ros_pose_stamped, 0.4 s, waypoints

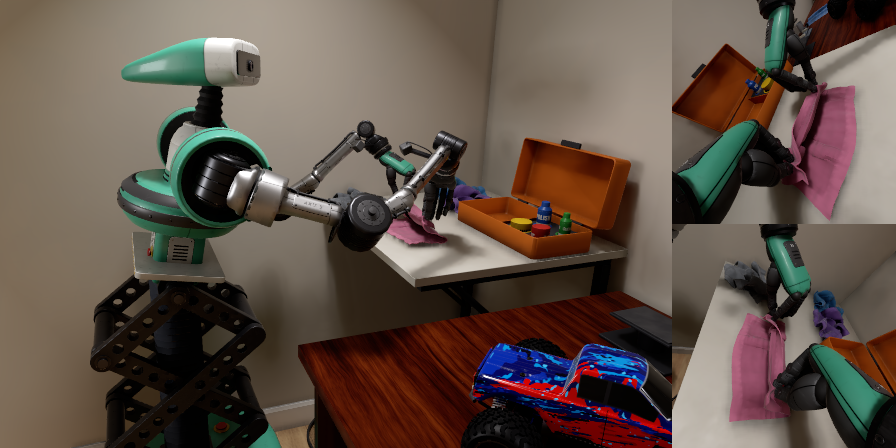R 618 -64 74, -15 0 -99, 49 87 -7, 0, tips 14 41 125, 23 50 126, 5 45 124, -12 47 122, -28 49 110. L 620 95 74, 8 0 -100, -69 72 -6, 0, tips 14 -41 125, 22 -53 127, 4 -47 124, -13 -47 122, -27 -49 109. Base. Camera -102 -1298 498, 33 89 -31, 94 -35 1
right_pose: {position: {x: 0.6179, y: -0.0639, z: 0.0739}, orientation: {x: -0.256, y: -0.964, z: 0.018, w: 0.072}}
right_gripper: {position: 0.0000}
right_thumb: {thumb_x: 0.0144, thumb_y: 0.0406, thumb_z: 0.1250}
right_index: {index_x: 0.0227, index_y: 0.0502, index_z: 0.1257}
right_middle: {middle_x: 0.0047, middle_y: 0.0454, middle_z: 0.1244}
right_ring: {ring_x: -0.0122, ring_y: 0.0467, ring_z: 0.1219}
right_little: {little_x: -0.0276, little_y: 0.0490, little_z: 0.1095}
left_pose: {position: {x: 0.6200, y: 0.0953, z: 0.0739}, orientation: {x: -0.372, y: 0.928, z: -0.015, w: 0.038}}
left_gripper: {position: 0.0000}
left_thumb: {thumb_x: 0.0137, thumb_y: -0.0415, thumb_z: 0.1246}
left_index: {index_x: 0.0219, index_y: -0.0534, index_z: 0.1266}
left_middle: {middle_x: 0.0040, middle_y: -0.0468, middle_z: 0.1243}
left_ring: {ring_x: -0.0127, ring_y: -0.0472, ring_z: 0.1216}
left_little: {little_x: -0.0271, little_y: -0.0491, little_z: 0.1094}
base: {forward: 0.0000, left: 0.0000, turn_left: 0.000}

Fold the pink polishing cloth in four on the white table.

right_pose: {position: {x: 0.6060, y: -0.0632, z: 0.0657}, orientation: {x: -0.230, y: -0.966, z: 0.028, w: 0.118}}
right_gripper: {position: 0.0003}
right_thumb: {thumb_x: 0.0164, thumb_y: 0.0575, thumb_z: 0.1188}
right_index: {index_x: 0.0203, index_y: 0.0394, index_z: 0.1217}
right_middle: {middle_x: 0.0043, middle_y: 0.0434, middle_z: 0.1235}
right_ring: {ring_x: -0.0122, ring_y: 0.0473, ring_z: 0.1217}
right_little: {little_x: -0.0275, little_y: 0.0494, little_z: 0.1091}
left_pose: {position: {x: 0.6087, y: 0.0966, z: 0.0646}, orientation: {x: -0.357, y: 0.934, z: -0.012, w: 0.029}}
left_gripper: {position: 0.0003}
left_thumb: {thumb_x: 0.0165, thumb_y: -0.0575, thumb_z: 0.1187}
left_index: {index_x: 0.0202, index_y: -0.0413, index_z: 0.1225}
left_middle: {middle_x: 0.0043, middle_y: -0.0452, middle_z: 0.1238}
left_ring: {ring_x: -0.0126, ring_y: -0.0477, ring_z: 0.1216}
left_little: {little_x: -0.0275, little_y: -0.0498, little_z: 0.1094}
